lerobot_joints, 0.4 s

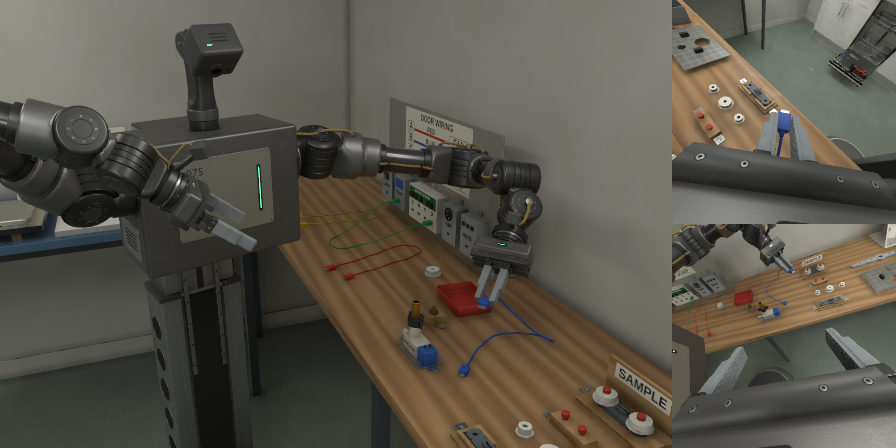R joints 148 45 -128 144 -14 4 -54, 375 -85 1209, 22 76 -61, 95 -31 -5, 110. L joints 63 68 -56 99 -55 24 -121, 554 327 1029, 32 -76 -57, -92 -38 0, 17. Torso joints 743. Base. Camera 1249 -493 1568, -77 53 -35, 57 82 -2
{"right_j1.pos": 147.9, "right_j2.pos": 45.4, "right_j3.pos": -128.4, "right_j4.pos": 143.8, "right_j5.pos": -14.0, "right_j6.pos": 4.0, "right_j7.pos": -54.3, "right_grip.pos": 100, "left_j1.pos": 62.6, "left_j2.pos": 67.6, "left_j3.pos": -55.9, "left_j4.pos": 99.5, "left_j5.pos": -54.6, "left_j6.pos": 24.4, "left_j7.pos": -121.1, "left_grip.pos": 15, "t1.pos": 742.8, "forward.pos": 0.0, "left.pos": 0.0, "turn_left.pos": 0.0}

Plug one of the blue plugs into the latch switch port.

{"right_j1.pos": 148.0, "right_j2.pos": 45.4, "right_j3.pos": -128.4, "right_j4.pos": 143.8, "right_j5.pos": -14.0, "right_j6.pos": 4.0, "right_j7.pos": -54.3, "right_grip.pos": 100, "left_j1.pos": 66.8, "left_j2.pos": 67.2, "left_j3.pos": -53.8, "left_j4.pos": 103.1, "left_j5.pos": -57.9, "left_j6.pos": 23.8, "left_j7.pos": -115.3, "left_grip.pos": 0, "t1.pos": 742.8, "forward.pos": 0.0, "left.pos": 0.0, "turn_left.pos": 0.0}
